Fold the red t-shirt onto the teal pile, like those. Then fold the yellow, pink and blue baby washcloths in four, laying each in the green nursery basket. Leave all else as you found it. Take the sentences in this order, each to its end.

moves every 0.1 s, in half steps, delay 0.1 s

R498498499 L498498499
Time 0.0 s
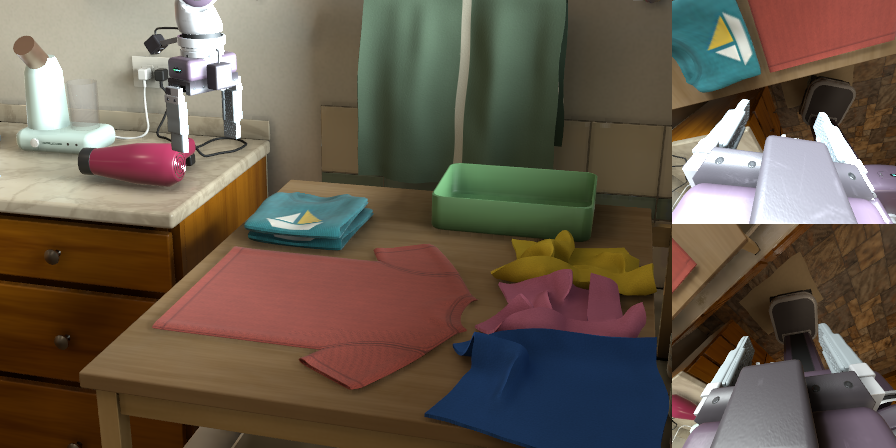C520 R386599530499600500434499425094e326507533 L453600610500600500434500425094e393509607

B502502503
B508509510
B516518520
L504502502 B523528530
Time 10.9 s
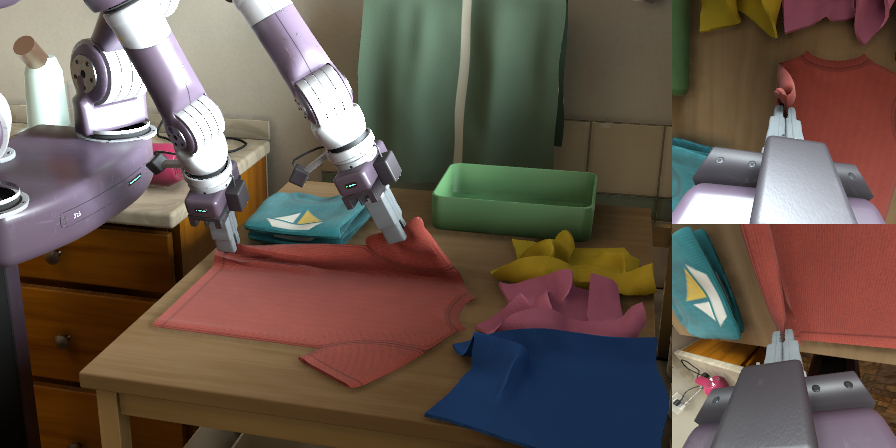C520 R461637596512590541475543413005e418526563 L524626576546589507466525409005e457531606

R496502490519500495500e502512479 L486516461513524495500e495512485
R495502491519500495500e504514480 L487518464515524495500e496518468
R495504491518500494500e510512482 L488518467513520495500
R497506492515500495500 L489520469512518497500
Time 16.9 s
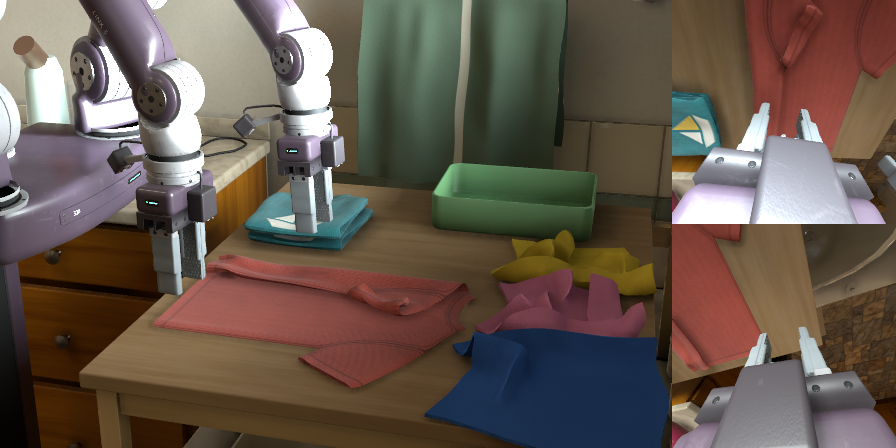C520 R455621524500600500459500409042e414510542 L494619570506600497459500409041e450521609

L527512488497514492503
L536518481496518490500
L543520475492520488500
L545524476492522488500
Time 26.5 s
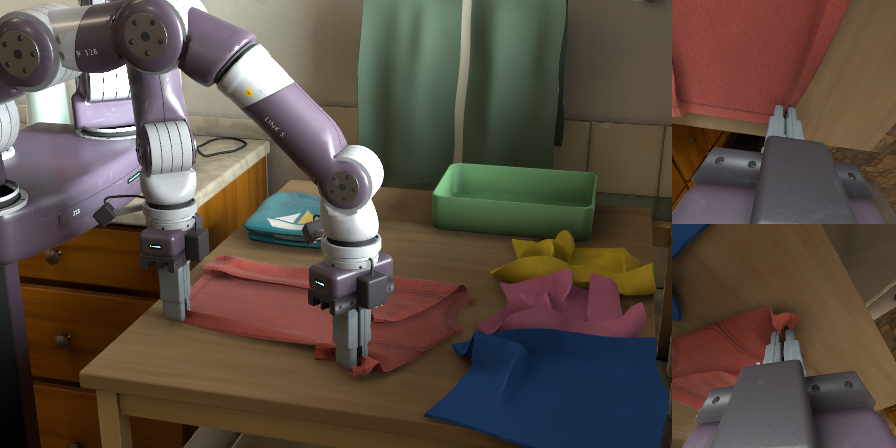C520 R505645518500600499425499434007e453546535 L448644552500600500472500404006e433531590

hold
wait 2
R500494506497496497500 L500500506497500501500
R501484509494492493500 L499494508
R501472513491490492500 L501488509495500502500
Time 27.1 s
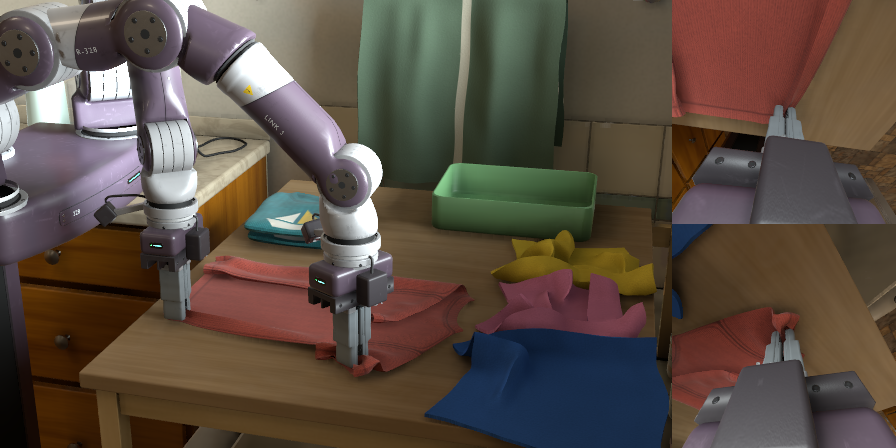C520 R506645519501600498426500432007e452546535 L448644552499600499472498404005e433531591

R500464515489488491495 L501484507491500501500
R503460519487484490500 L499482508490500502500
R505462519487482490500 L499482508490500504500
R505466519487482490500 L501486509488500503500
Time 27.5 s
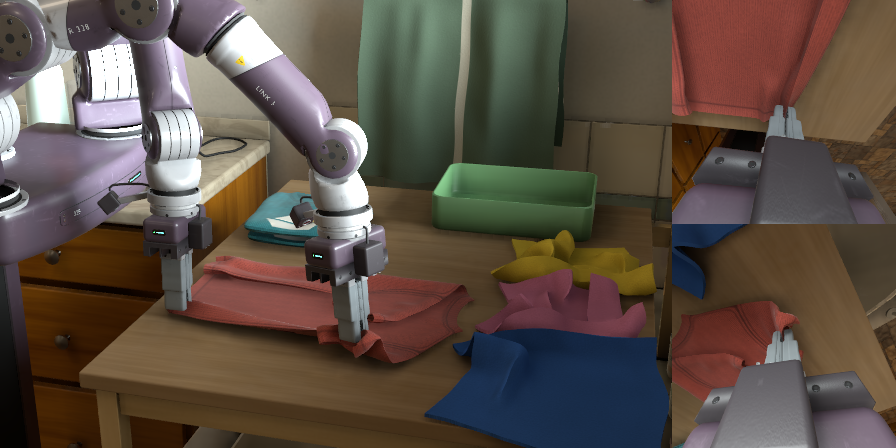C520 R507638522509599490434498425004e449538540 L448641554498600493472492404005e433528594

R504472521489482491500 L503486508488500503500
R505476524490482493500 L502488512488500503500
R506478526487480495500 L502490512488500503500
R506478531487478495500 L501490513488500503500
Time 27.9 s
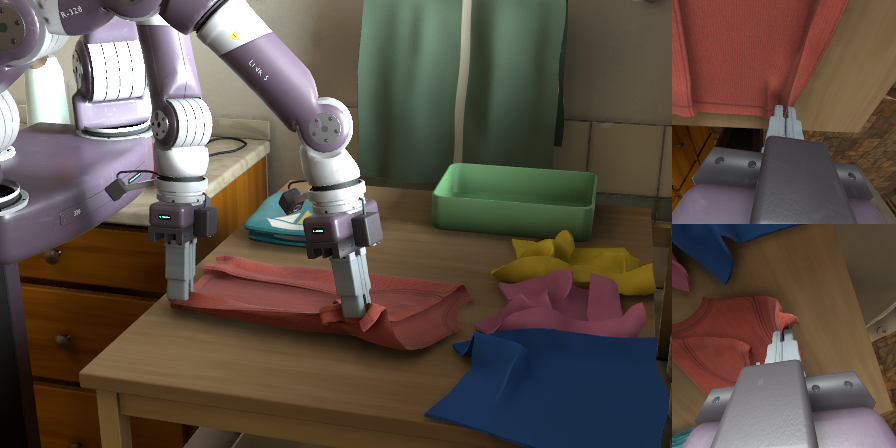C520 R508632526516597483444495417004e445533544 L449639556495599484472483405005e434525599

R507480535487476495500 L503490512485500505500
R509482536487474495500 L503492514483500504500
R509486536487474495500 L503492514483500504500e506500533
R508488538486474496500 L503494514482500506500e505500528
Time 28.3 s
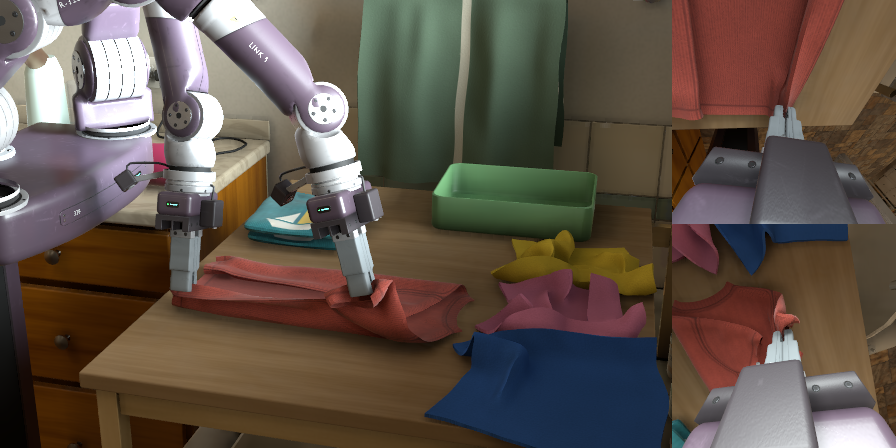C520 R510628533524594478460489409004e443529550 L450637558492596473473471408005e435524605

R508492538487474499500 L503496514482500506500
R509498536488476502500 L503498514483500504500
R509502536490476502500 L502500512485500505500
R510506539490474502500 L501502513484500506500
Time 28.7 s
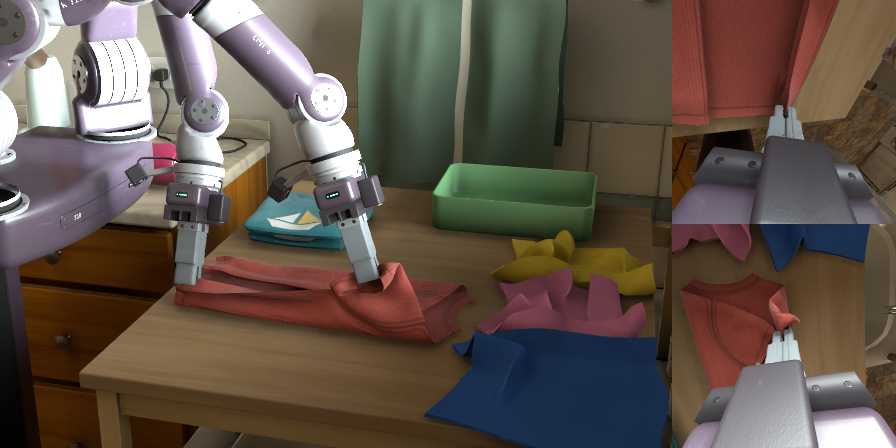C520 R512628541528592474477480405003e442530555 L450636561489591461475459412005e435525612

R510508539490474502500 L502502512482500506500
R509512536490476502500 L502502512483500504500
R507514535492476503500 L502502512483500504500
R506514531492478503500 L500504511485500505500
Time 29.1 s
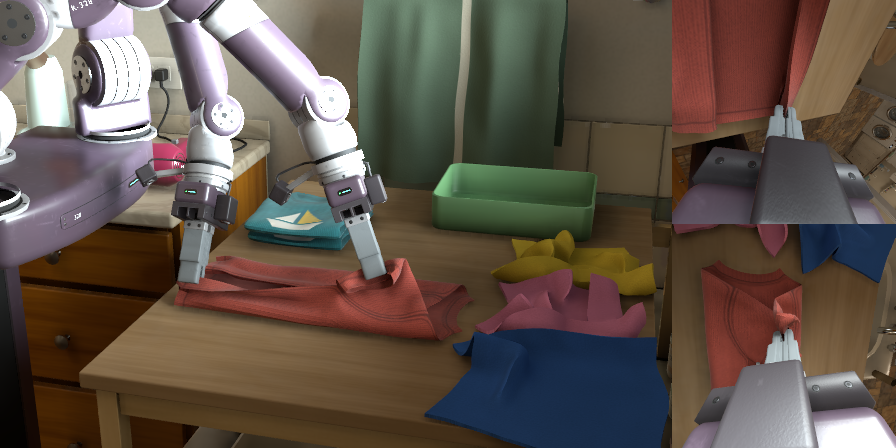C520 R514630549531591473495473404003e443532560 L451637563485585450476448418005e436528618

R507514529492480503500 L501504509488500503500
R505516524494482504500 L501506509488500503500
R504518521495484502500 L501506507488500503500e513512505
R505520519497486503500 L500508506488500502500
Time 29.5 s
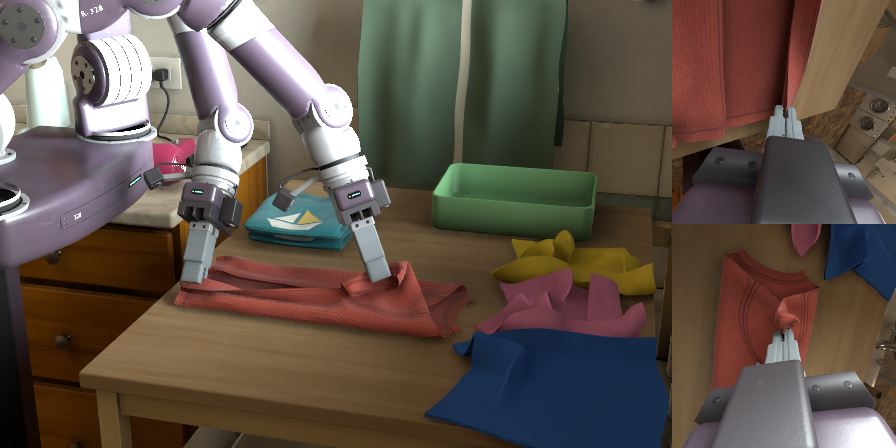C520 R516634554532591473510468406003e445535563 L452638565483579441478439424005e436532622

R504522517496488505500 L500508506488500502500
R501518513497490503500 L500506504e514512502
R501514509497494501500 L498504504495500502500e514506497
R500508504499496502500 Le510504498
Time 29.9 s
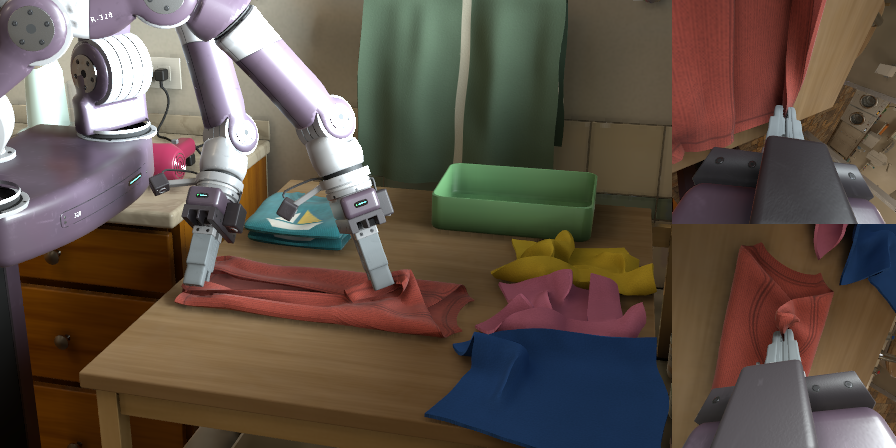C520 R517638558532591473518466408003e448538565 L452640566481575436479434428005e439535623

R497502501
hold
hold
hold
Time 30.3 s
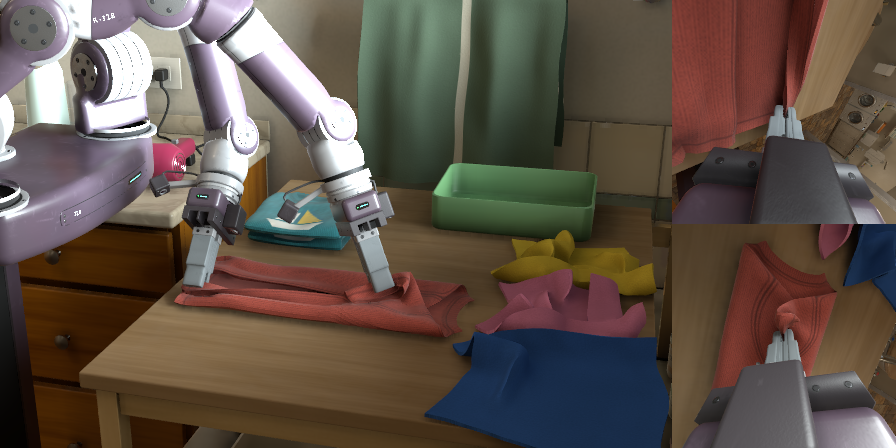C520 R517639558532591473520466408003e449539566 L452640566481574436479433429005e440535622

hold
L498500499
R498498499
L498500499
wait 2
R500496494500500500514 L497494497500500500509
R502492486500500500531 L497490492500500500523
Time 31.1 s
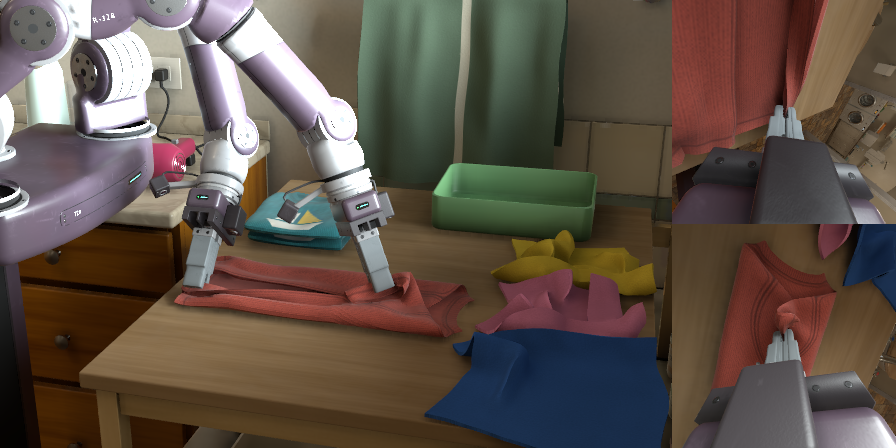C520 R517639558532591473520466408009e449539566 L452640566481574436479433429005e440535622

R501492483 L496490490
R502494486 L496490490501500498500
R499498491506500500500 L496494494510500496500
R499500497513500501500 L498500499520500493500
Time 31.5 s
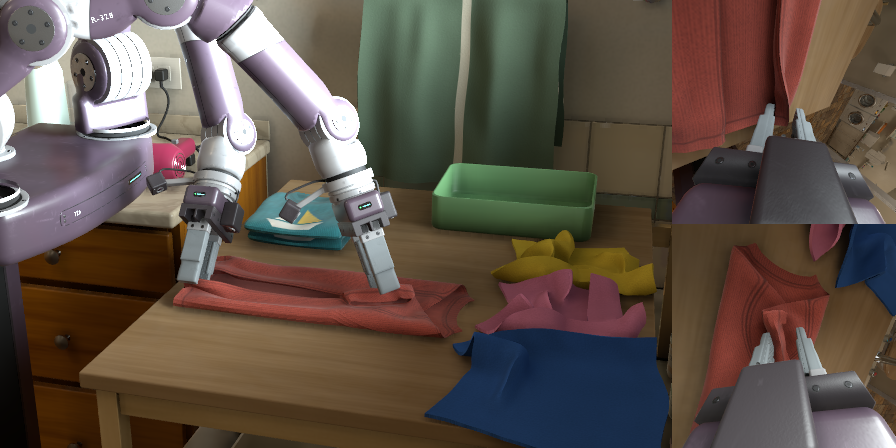C520 R518638555531591474520467408034e449538564 L451639564482575437479434428028e439534622

R499502497518500503500 L497504501526500494500
R498506499522500505500 L498504499526500494500
R498506499526500506500 L498504499527500492500
R500506500526500506500 L499502502527500492500
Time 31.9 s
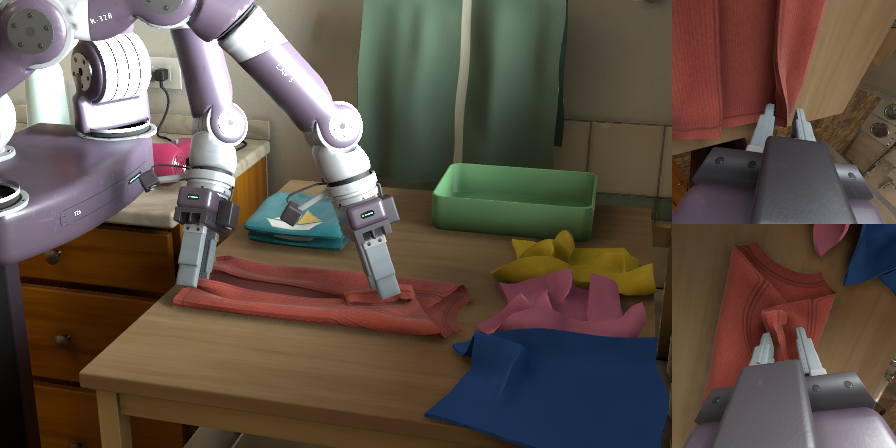C520 R518639555529595487520480404034e449537560 L451640564485586452476450417028e438530617

R500504500523500503500 L499502502525500491500
R498504499521500502500 L499504502525500491500
R497502501516500503500 L497502501526500494500
R499502502510500502500 L498502499526500494500
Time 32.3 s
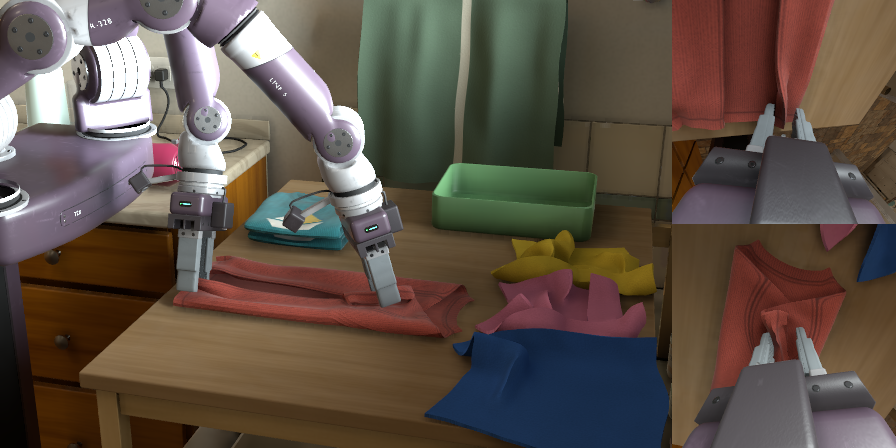C520 R518640554526597502520497402034e451538555 L451640565491595469474468409028e438525609

R498500504 L498504499527500492500
R497500507 L498504499525500493500
R496500514 L500502504516500494500
R497500518 L504498510509500495500
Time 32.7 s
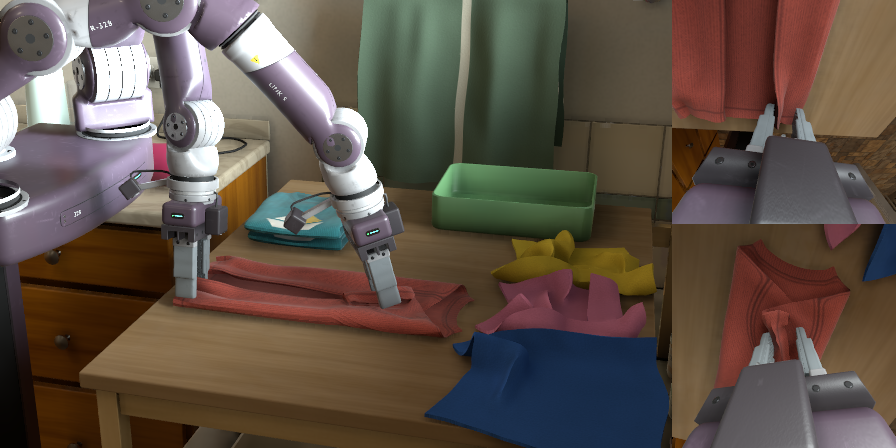C520 R518641555525597505520500402034e451538554 L451641564496599488472487405028e439522598

R496498524 L504498517505500498500
R497498527 L506498518505500498500
R496500529 L507498520507500499500
R496500529 L506500522508500497500
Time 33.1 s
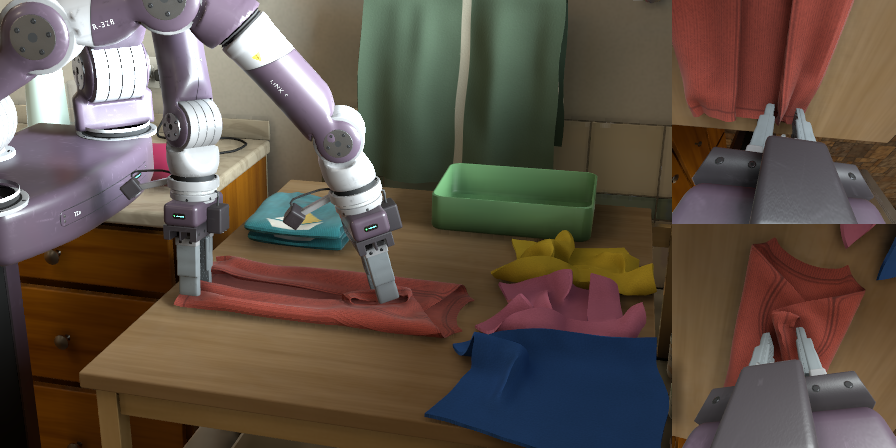C520 R518641560525597505520500402034e451538556 L453641568498600492472492404028e439522598

R494498530 L505500524508500497500
R492498529 L502500525505500498500
R493498527 L504498526505500498500
R492498523 L505498524505500498500
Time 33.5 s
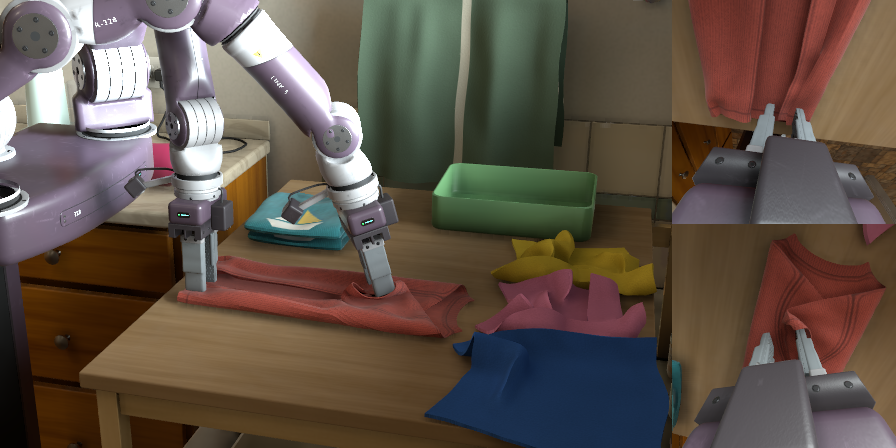C520 R516641566525597505520499402034e451538560 L454642573499600497472497404028e439521599

R490498518 L505498524504500500500
R486498512 L503498523
R484488506501498503500 L502492520503494499500
R484478502500496504500 L503484519501490498500
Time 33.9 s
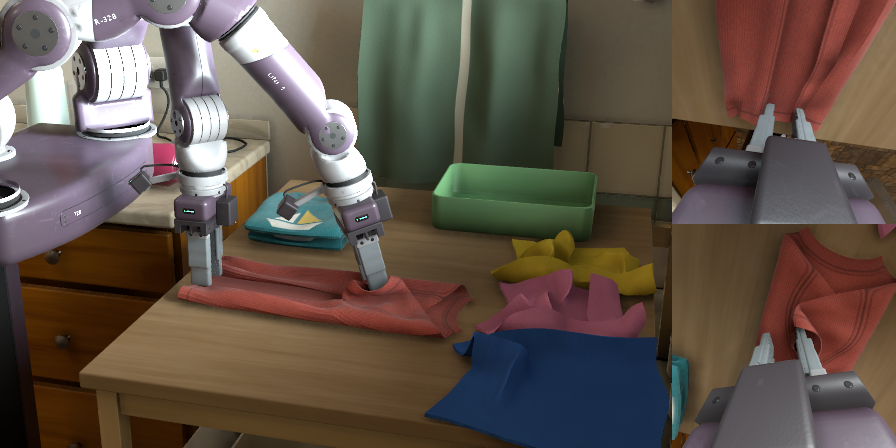C520 R514641569525597505520500402034e450537562 L455641578499600499472499404028e440520600

R481464499500492506500 L504472517500484500500
R477458497498490510500 L504464517500476500500
R476458494496488509500 L506464518500472500500
R475464492496488509500 L504470521502472501500
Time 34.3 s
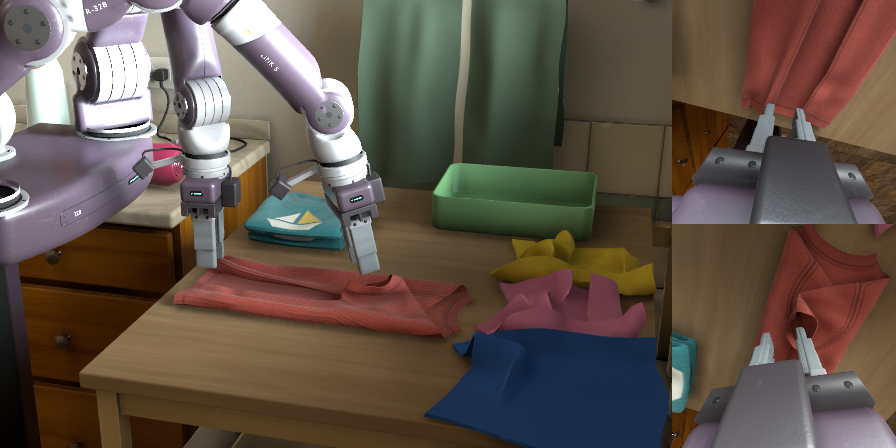C520 R511634569520598505526500403034e447532561 L456635581500600499486499401028e439516605

R470472489499486508500 L506476522502472501500
R465480485500484506500 L506480522501474498503
R457484478498482506500 L507484525501472498500
R450486470496480505500 L509484530500468500503
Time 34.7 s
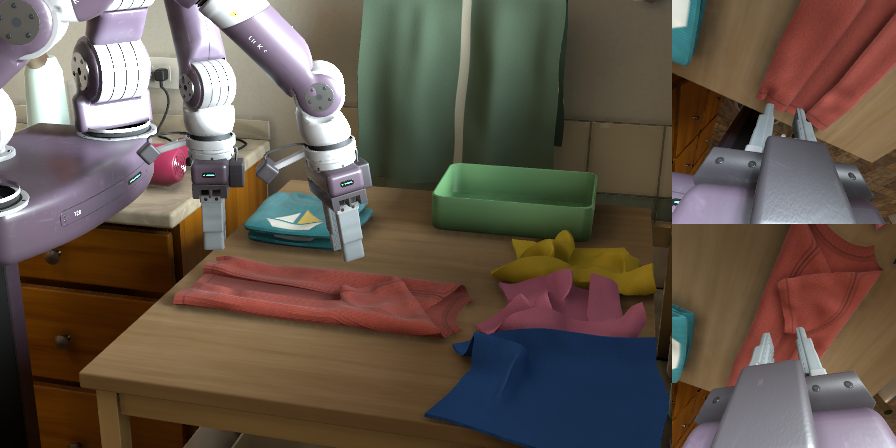C520 R504628566514599506537500407034e443527559 L458631586500600499507499400031e438512611

R444488463498478506500 L510484533500466500500
R443488461498476504503 L511486531500466500500
R440488457498476504500 L511488531502466501500
R440490457496476505500 L511488531502466501505
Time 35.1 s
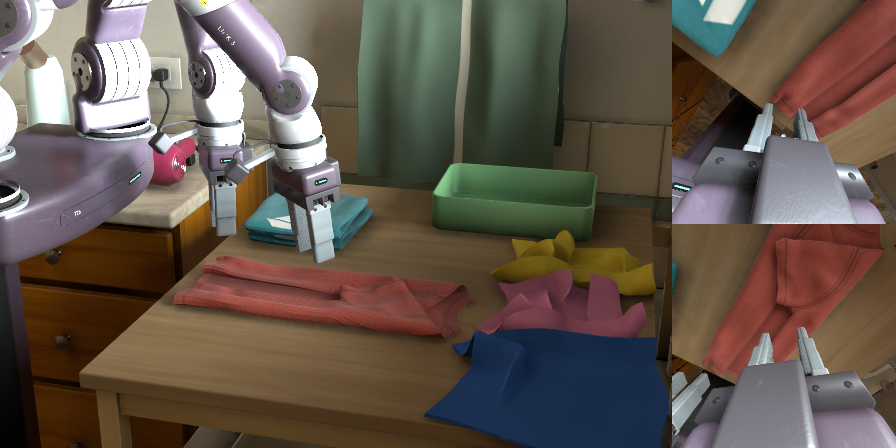C520 R493626559511599507552500414037e437521555 L460628592500600499531499405032e438510616

R440492457496478505500 L511488531501468498500
R444492459497478503500 L510490528501470498500
R451492462497480503500 L509492525502474501500
R456494466498484504503 L508492521502478501503
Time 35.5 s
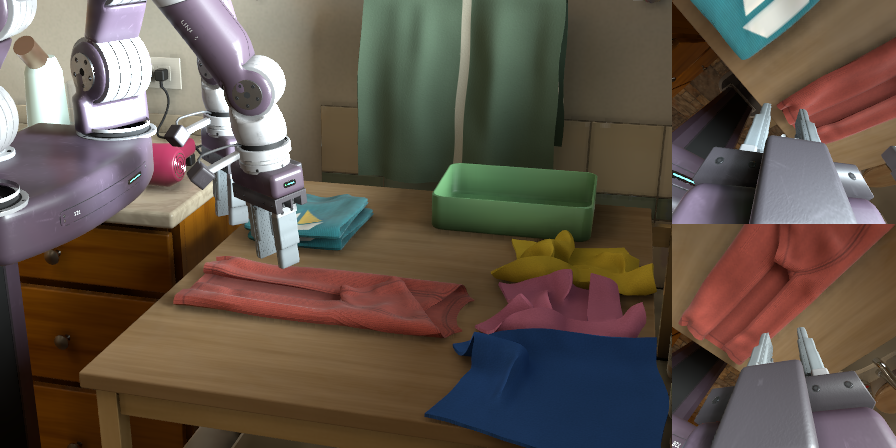C520 R481624550508599507565500424037e430516551 L463626599500600499553500415037e438508621

R463498474498488504500 L506494516501482498500
R474498480497490501500 L503496512501488498500
R485498489 L501498509500494500500
hold
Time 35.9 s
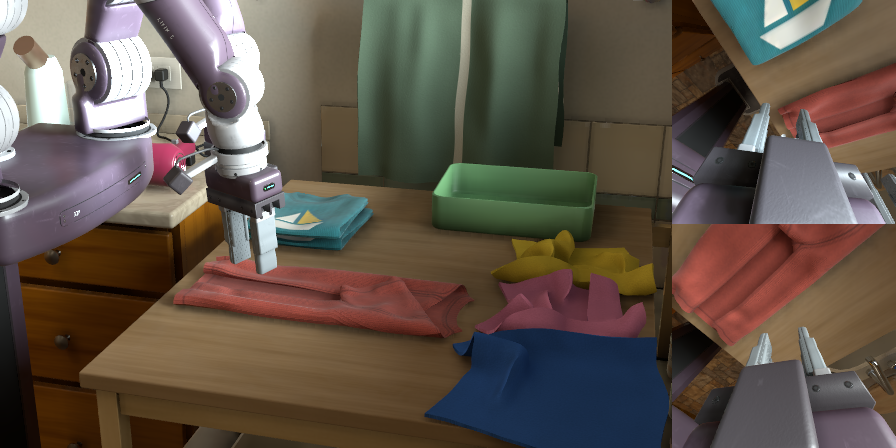C520 R474624545506600506572500430040e425514548 L464625602500600500562500422040e438507623

hold
hold
hold
hold
R485502509503492499500 L497502497497490501500
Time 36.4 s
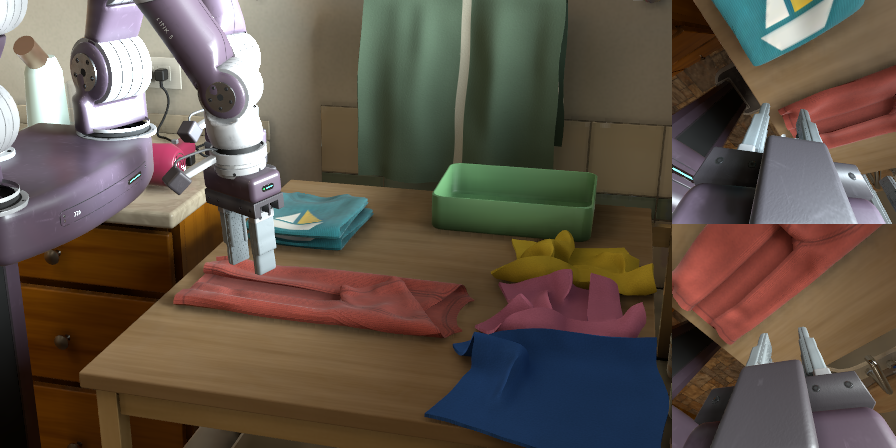C520 R474624544506600506572500430040e425514548 L464625602499600500562500422040e438507623

R473506519503482499500 L497506492497478503500
R464510524503476497500 L497510488496470505500
R460512529503474497503 L497512488493468506503
R457516530503474497500 L495514487491466507500
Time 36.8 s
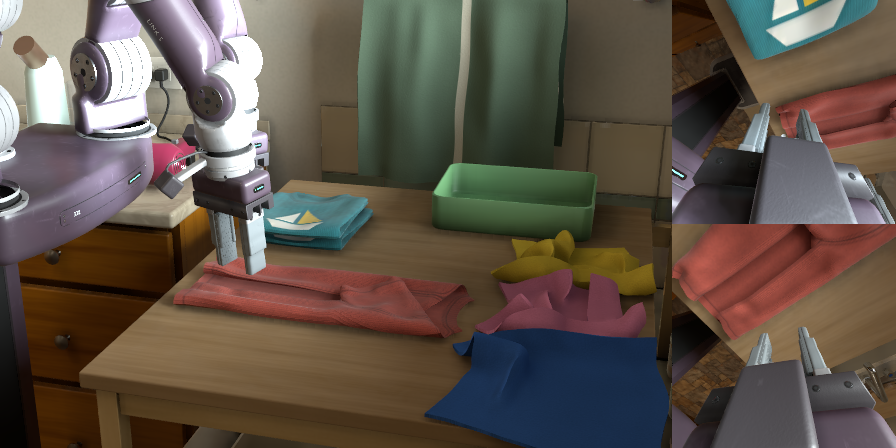C520 R469625548506599508579500438040e423513549 L464626600498600498572500431040e440508622

R454518531503472497500 L495516487491464507500
R454520533505472498500 L495518485491464505500
R456520531505472498500 L495518485492466503500
R462522529504474500500 L495520487492470503500
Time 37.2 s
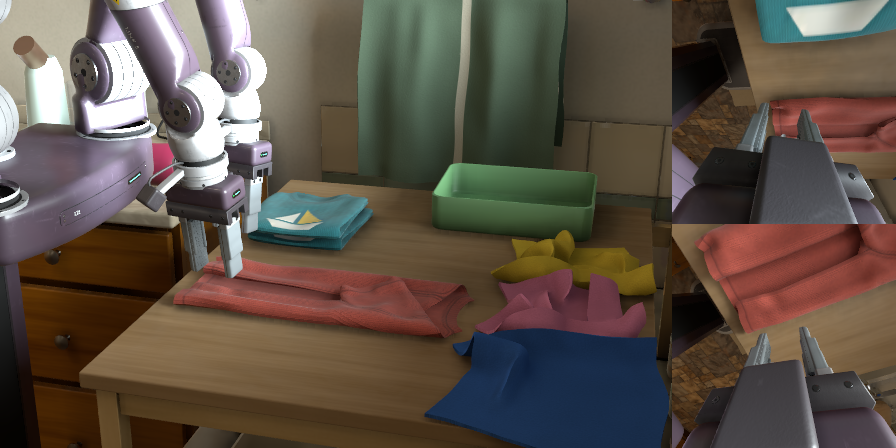C520 R460629554507599512590500456043e420513551 L463630597494599490588500452043e443511621

R468522525504480500500 L497518488493476501500
R474522521503486499500 L496518490493482501500
R482522516503490499500 L495520491496488500500
R490524513 L497522492
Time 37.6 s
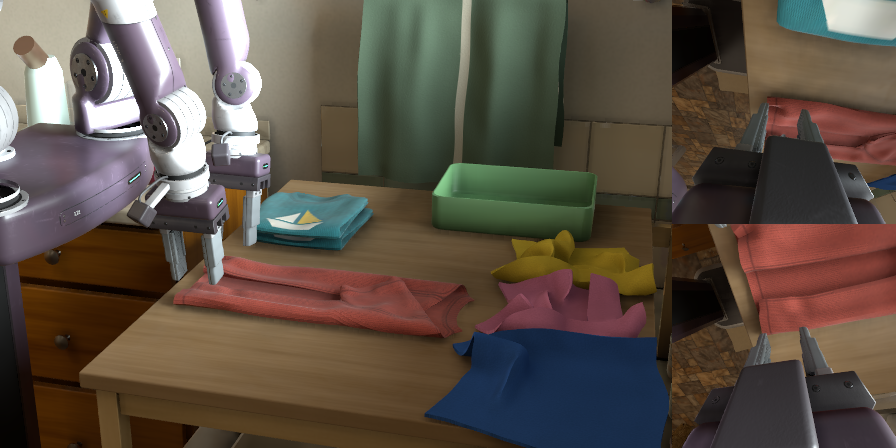C520 R454635560505599516595500470043e420515553 L463635594495599484595500469043e446514619

R496526509e521518502 L496522494
R500528506e527518503 L498524495
R500528506e519522501 L497524497e514520487
R498524506 L496520498e514516487
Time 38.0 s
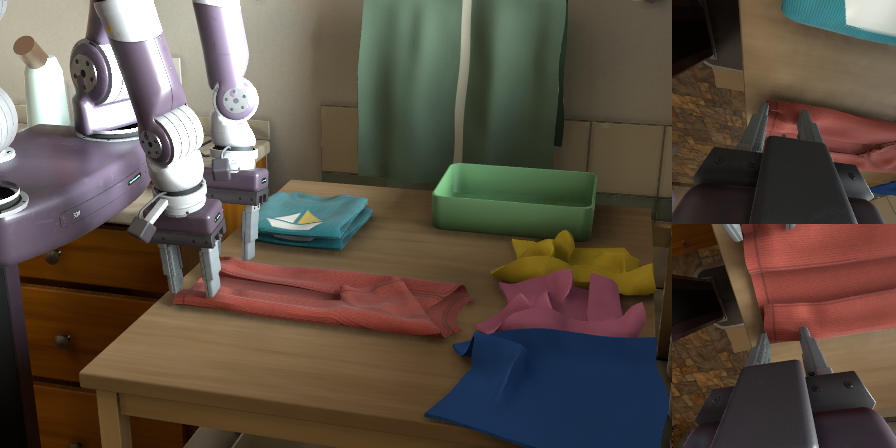C520 R453641562505598517596500472043e424519553 L462640593495598483596500472043e447518616

R498518504 L496514498
L496508498
hold
hold
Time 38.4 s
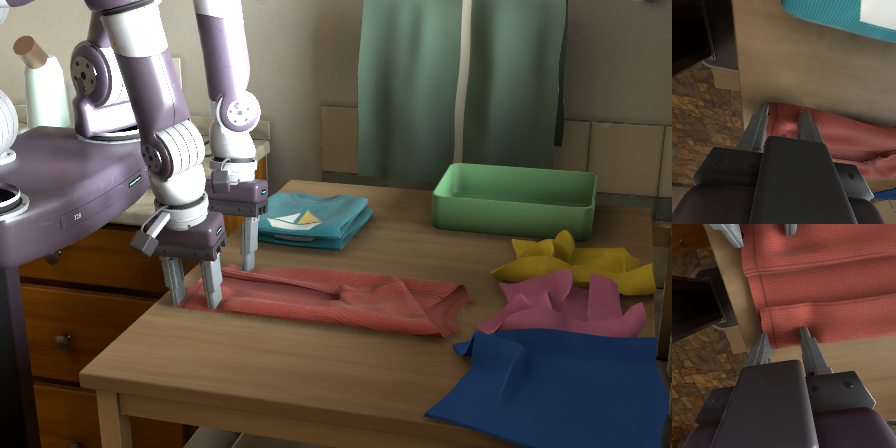C520 R453644562505598517596500472043e425522553 L462644592495598483596500471043e449521614

R498502499 L499502502
R498504499500500500495 L500504500500498500495
R500504500 L500504500
R502504501500500500493 L503504499500500500492
